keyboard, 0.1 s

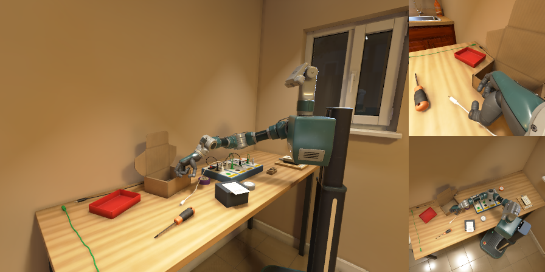R -86 362 922, -3 85 -53, -100 0 6, 13, tips 17 27 106, 18 67 108, 6 43 74, -10 40 66, -21 39 60. Base. Camera 453, 0 16 99, 100 -2 0

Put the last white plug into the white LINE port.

> d1 f6 s6 e4
